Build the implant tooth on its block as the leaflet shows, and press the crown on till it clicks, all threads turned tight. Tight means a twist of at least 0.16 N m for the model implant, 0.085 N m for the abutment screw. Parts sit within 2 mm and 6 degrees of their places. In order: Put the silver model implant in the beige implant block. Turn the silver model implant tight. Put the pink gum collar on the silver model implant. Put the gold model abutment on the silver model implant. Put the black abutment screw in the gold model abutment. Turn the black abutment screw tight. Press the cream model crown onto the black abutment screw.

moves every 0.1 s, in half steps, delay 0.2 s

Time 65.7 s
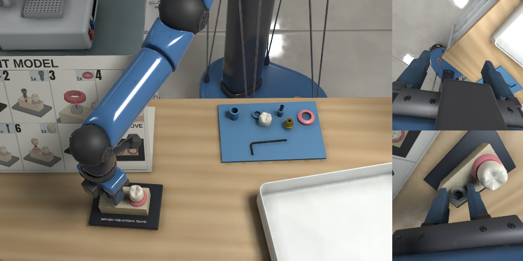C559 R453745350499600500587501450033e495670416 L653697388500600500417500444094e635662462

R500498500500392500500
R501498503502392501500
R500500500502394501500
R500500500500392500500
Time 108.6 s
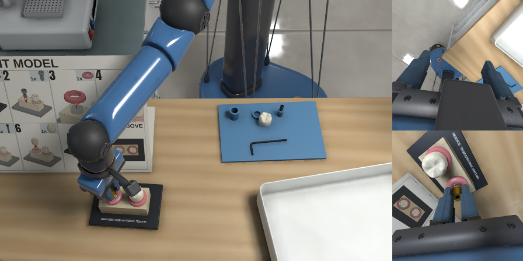C559 R453740350500600500456500410016e495671417 L653697387500600500417500444094e635662462

R502500501500504500500
R502504501501514498500
R502506501501522498500
R502508501500524500500
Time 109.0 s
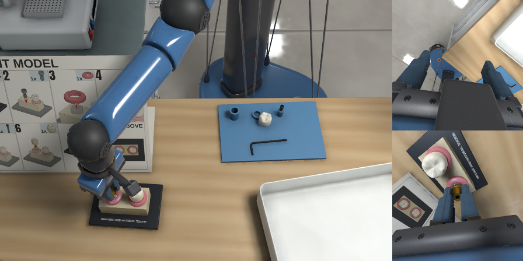C559 R453740350499600500455500411016e495671417 L653697388500600500417500444094e635662462

R502508501500524500500
R502506501500526500500
R502506501501526498500
R502506501501524498500
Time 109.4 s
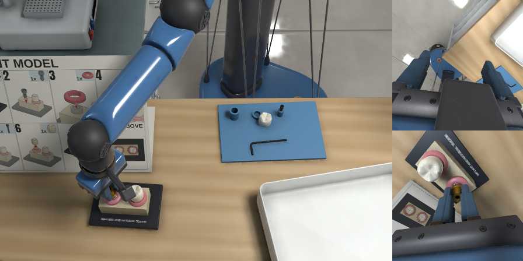C559 R453740350499600500440500420016e495671417 L653697388500600500417500444094e635662462

R502506501500522500500
hold
hold
R502506501501502498500
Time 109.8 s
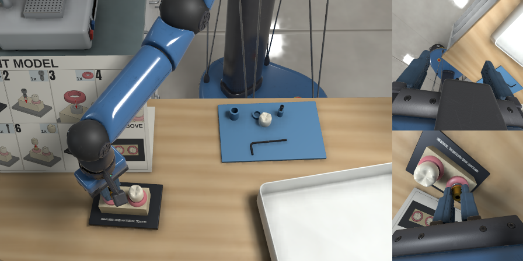C559 R453740350499600500426500432016e495671417 L653697388500600500417500444094e635662462

R502506501501510498500
R502506501501518498500
R502504501500522500500
R502504501500524500500
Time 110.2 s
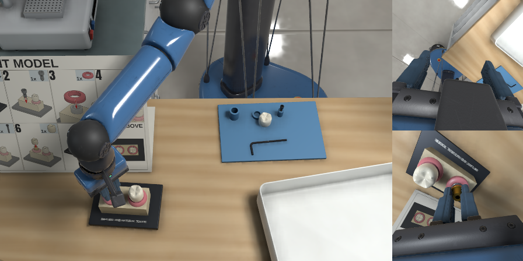C559 R453740350500600500422500437016e495671417 L653697388500600500417500444094e635662462

R502504501501526498500
R502504501501526498500
R502504501500526500500
R502504501500524500500
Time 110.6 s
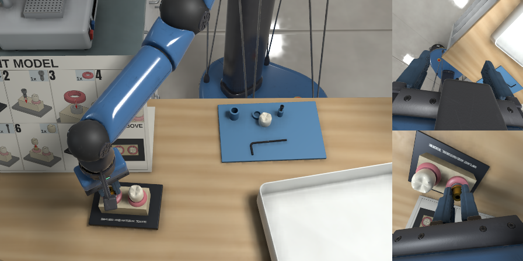C559 R453740350500600500412500453016e495671417 L653697388500600500417500444094e635662462

R502504501500516500500
hold
hold
hold
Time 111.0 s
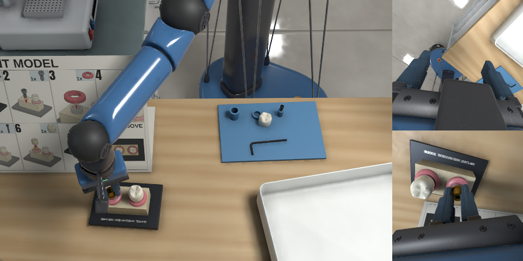C559 R453741350500600500406500466016e495671417 L653697387500600500417500444094e635662462

R502500501501498498500
R502504501501494498500
R502506501500494500500
R502506501500494500500
R502504501
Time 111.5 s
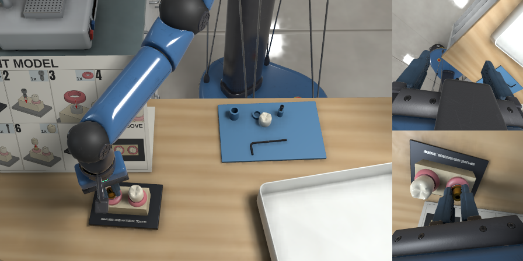C559 R453742350500600500407500464016e495671416 L653697388500600500417500444094e635662462

R502506501
hold
hold
R502504501
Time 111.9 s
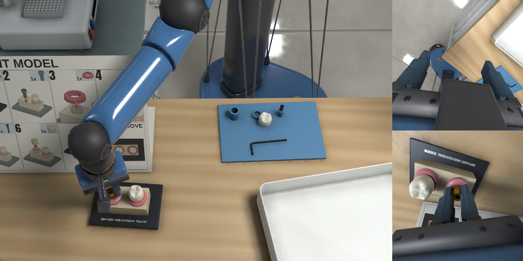C559 R453742350500600500408500461016e495670416 L653697388500600500417500444094e635662462

R502502501500498500514
R502500501
hold
hold
R499496502
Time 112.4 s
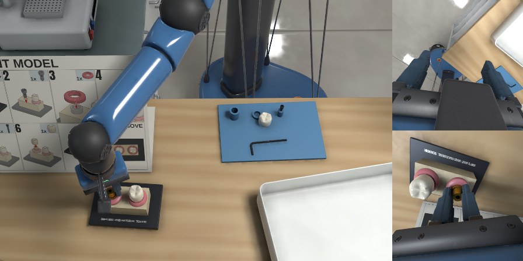C559 R453742350500600500408500461027e495671417 L653697388500600500417500444094e635662462

R499486502
R502472501
R508458501500496500500
R518452503501490498500
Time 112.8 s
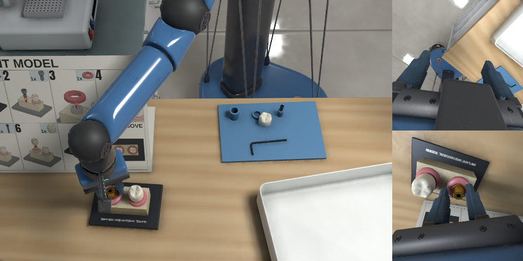C559 R453740350500600500408500461030e495671417 L653697388500600500417500444094e636662462

R538456507501482498500
R561466509500476500500
R585482515500466500500
R601494521500456500500
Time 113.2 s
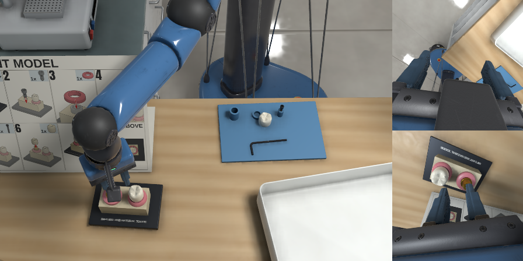C559 R460730351500600500413500451030e499675419 L653697387500600500417500444094e635662462

R610504527500448500500
R608510532503440499496
R603514544503436499500
R599516553501432498500
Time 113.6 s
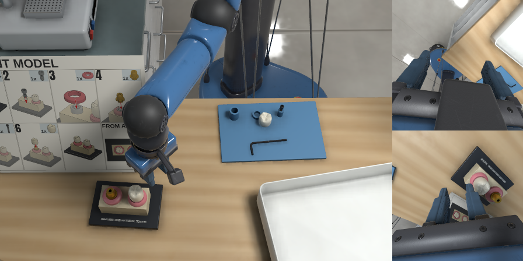C559 R482729356500600499435499424031e510684427 L653697387500600500417500444094e635662462

R593516563501430498500
R588516570500428500500
R584516577500428500500
R581516582501428498500
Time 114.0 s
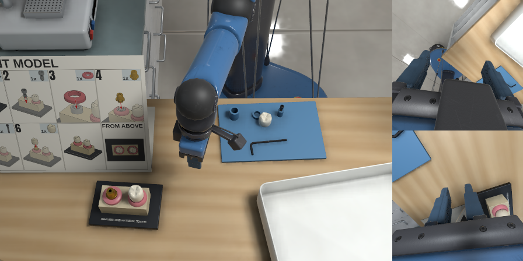C559 R503732368500600500482500402027e521693441 L653697387500600500417500444094e635662462

R580516580501430498500
R582516576501432498500
R585516573503436499500
R588516570502440501500
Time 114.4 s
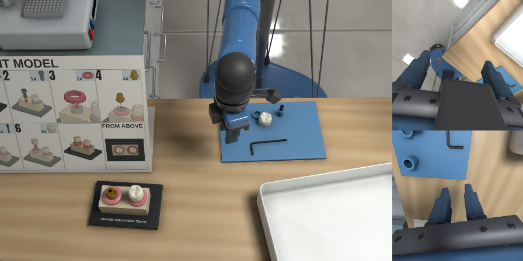C559 R521736385500600499536499407027e528698460 L653697388500600500417500444094e635662462

R590516566500444500500
R586514565501452498500
R576512558501464498500
R562512549501474498500
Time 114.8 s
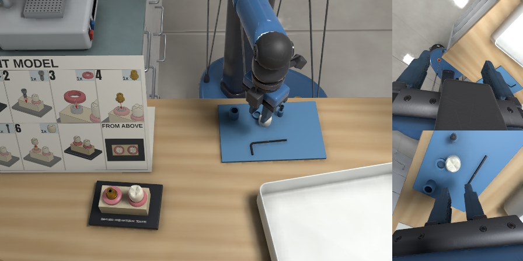C559 R543739403499600500575500434027e529699479 L653697388500600500417500444094e635662462

R544510535501484498500
R530506523501490498500
R517504511
R507502505
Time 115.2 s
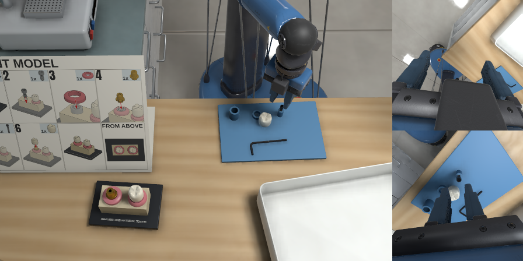C559 R554741411500600500584500446026e525698484 L653697388500600500417500444094e635662462

hold
R502500501
hold
hold
R500508500
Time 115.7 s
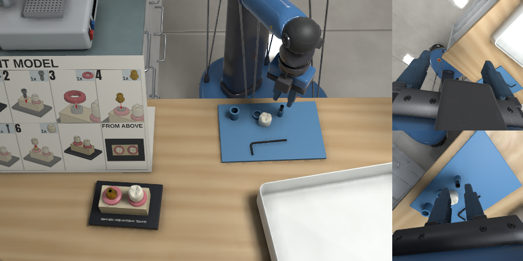C559 R555741412500600500584500446026e525698484 L653697388500600500417500444094e635662462

R500518500
R500528500
R500532500
R499528502
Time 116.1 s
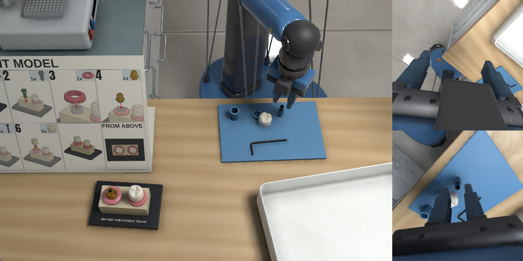C559 R555745411500600500584500446026e525698485 L653697388500600500417500444094e635662462

R499520502
R500510500
hold
hold
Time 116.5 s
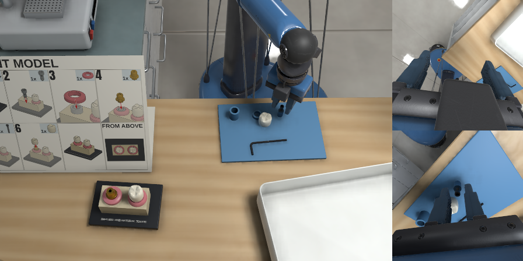C559 R555750411500600500584500446026e525698485 L653697388500600500417500444094e635662462

R500500500500500500474
hold
hold
hold
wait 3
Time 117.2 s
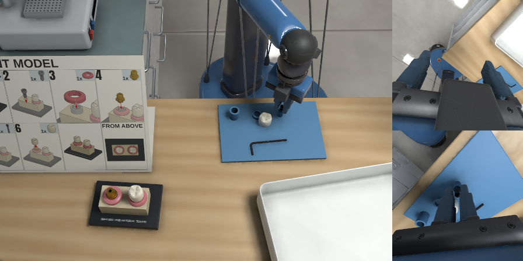C559 R555750411500600500584500446009e525698485 L653697388500600500417500444094e635662462

hold
R500484500
R498470499500498500500
R493462497500496500500
R487458490500492500500
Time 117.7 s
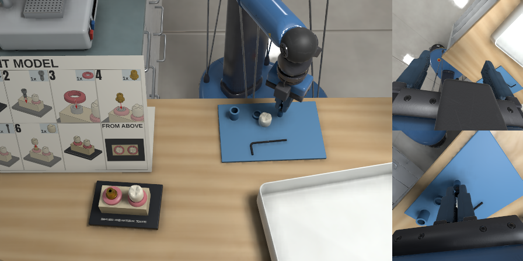C559 R555748411500600500584500447009e525698485 L653697388500600500417500444094e635662462

R467464476500482500500
R447470461500472500500
R428476448499460502500
R412480439499446502500
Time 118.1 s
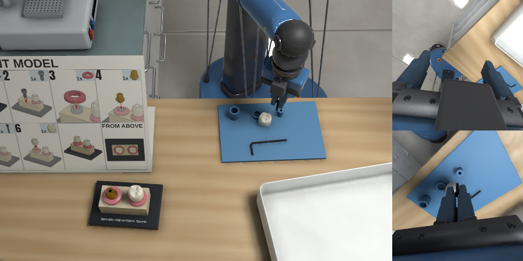C559 R547739406501600500591499459009e528698482 L653697388500600500417500444094e636662462

R408484435501434503500
R406486434499426502500
R407486437499422502500
R411484438499420502500
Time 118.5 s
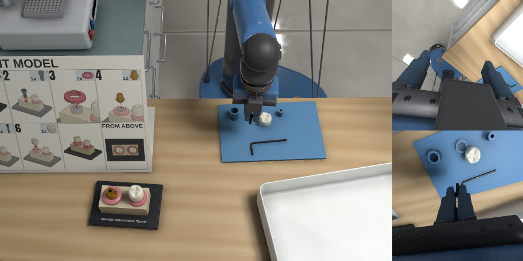C559 R530735394501600500600499499009e530699472 L653697388500600500417500444094e636662462

R414484440499418502500
R414482442499418502500
R415482444499418502500
R415482444499418502500
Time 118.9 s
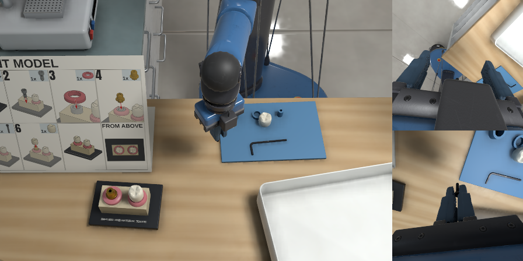C559 R508731379501600501577499563009e525696453 L653697388500600500417500444094e636662462

R412480445497418501500
R408478444497418501500
R405478442499420502500
R404478444499424502500
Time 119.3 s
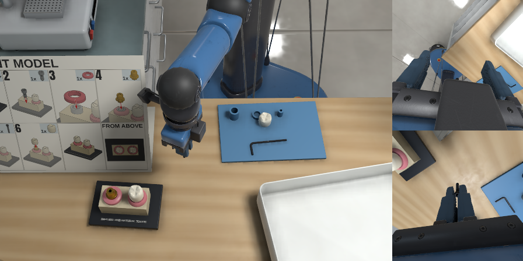C559 R491728368501600500533500595009e519693442 L653697387500600500417500444094e636662462

R401484447499430502500
R401492452497438501500
R412500462498452499500
R425506472499466502500
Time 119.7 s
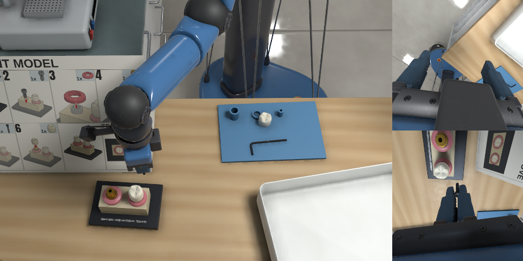C559 R470724356500600501477499597009e507683427 L653697387500600500417500444094e635662462

R445510480499478502500
R466510488499488502500
R483506495499494502500
R493500497
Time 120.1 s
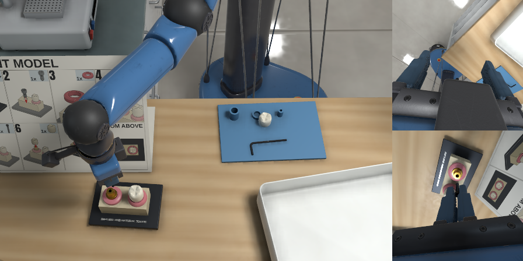C559 R454726350500600501454500589009e496672418 L653697387500600500417500444094e635662462

R498500499
hold
hold
hold
R502502501
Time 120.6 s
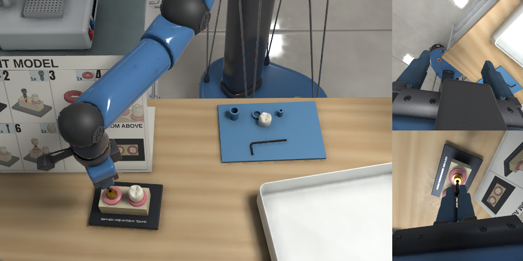C559 R453726350500600500453500589009e495671417 L653697388500600500417500444094e636662462

R502506501
R502508501
R499508502
R499508502
R501508503
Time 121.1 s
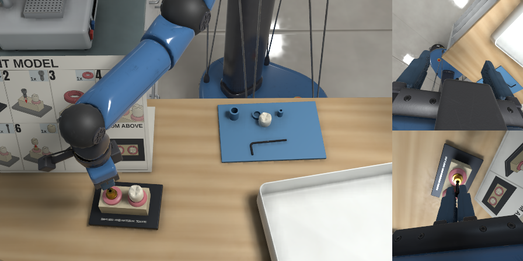C559 R453728350500600500454500589009e496672417 L653697387500600500417500444094e635662462

R502508501
R500508500498498499500
R500508500
R499510502500500500500
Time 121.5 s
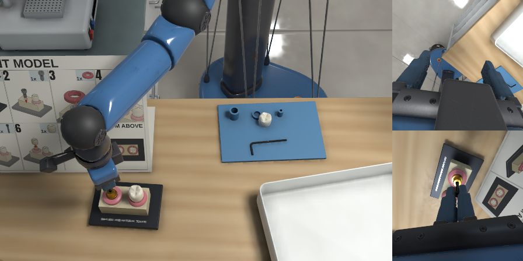C559 R453730350500600500453500588009e496672418 L653697388500600500417500444094e635662462

R500510500
R500510500
R500510500
R500508500
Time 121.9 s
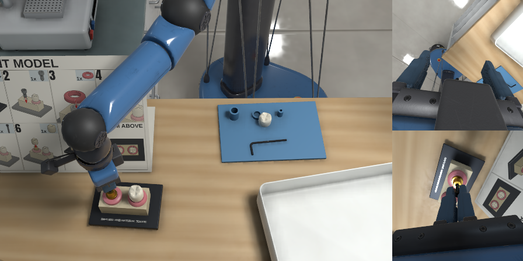C559 R453732350500600500453500588009e496672418 L653697388500600500417500444094e635662462

R500508500
R501510503
R499510502
R500510500
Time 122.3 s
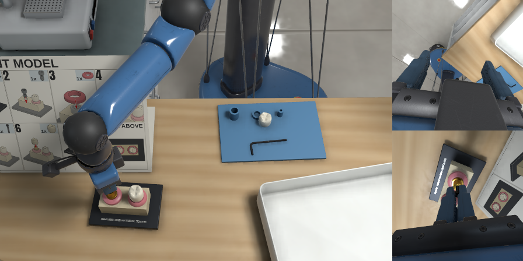C559 R453734350500600500453500588009e496672417 L653697387500600500417500444094e635662462

R500508500
R502510501
R500510500
R500510500
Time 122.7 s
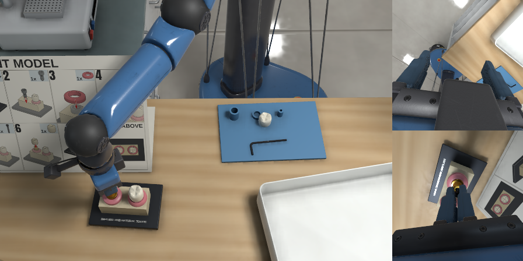C559 R453736350500600500453500588009e496672417 L653697388500600500417500444094e635662462

R497508501
R500500500
hold
hold
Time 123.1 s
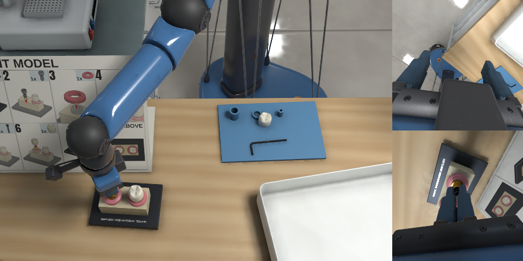C559 R454738350500600500453500588009e495671417 L653697388500600500417500444094e636662462

hold
hold
hold
R498500499500544500500
